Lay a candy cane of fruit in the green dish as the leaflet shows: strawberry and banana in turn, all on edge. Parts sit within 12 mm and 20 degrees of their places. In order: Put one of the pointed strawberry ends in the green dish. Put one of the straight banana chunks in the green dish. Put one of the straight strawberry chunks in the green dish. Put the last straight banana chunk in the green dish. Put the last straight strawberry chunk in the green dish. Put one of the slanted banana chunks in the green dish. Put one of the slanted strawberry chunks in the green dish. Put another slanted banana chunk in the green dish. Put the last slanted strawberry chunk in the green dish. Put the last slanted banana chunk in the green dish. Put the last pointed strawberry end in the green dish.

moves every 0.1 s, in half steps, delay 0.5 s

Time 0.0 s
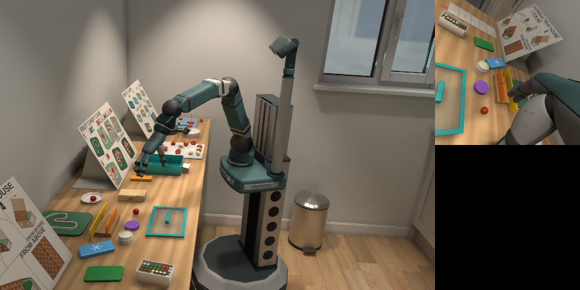C521 R447653570500600500439500421096t515488623i521606624m504606625e515592665

hold
R500496500
R500488500e500488500
R500478500e500476500
R500466500e500464500
R500458500e500458500
R500448500e500456500
R500446500e502456500
R500452500e500456500
R500456500e500456500
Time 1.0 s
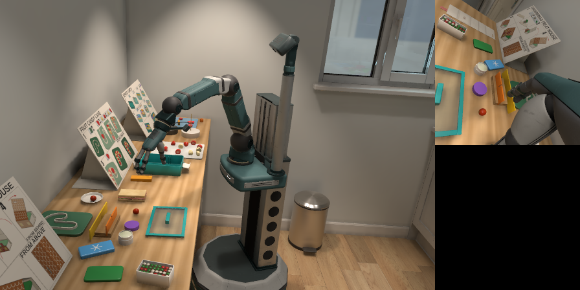C521 R447649570500600500439500421096t515488623i521606624m504606625e515590665

R500458502e500456500
R500458502e500458500
R500460500e500458500
R500460500e500458500
R500458500e500458500
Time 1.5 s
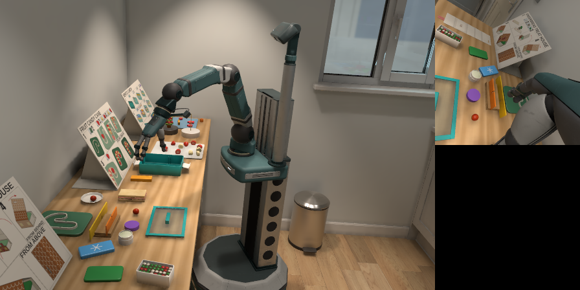C521 R447636570500600500439500421096t515488623i521606624m504606625e515578665

R500458500e500458500
R500456500e500458500
R500458500e500458500
R500458500e500458500
R500460500e500458500
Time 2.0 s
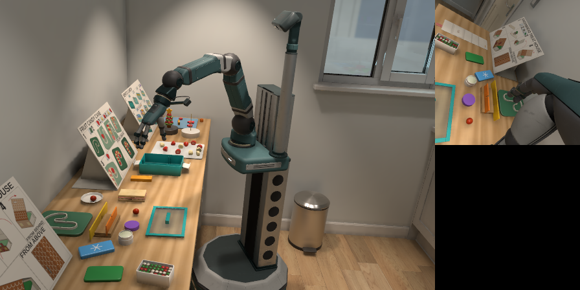C521 R447625570500600500439500421096t515488623i521606624m504606625e515566665

R500460500e500458500
R500464500e500458500
R500472502e500460500
R500484502e500476500
R500494500
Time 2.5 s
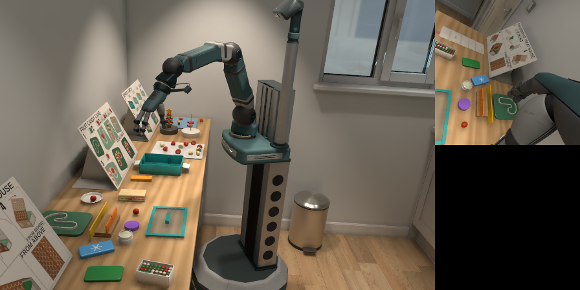C521 R447613570500600500439500421096t515488623i521606624m504606625e515555665

hold
hold
hold
B500500501
B500500506
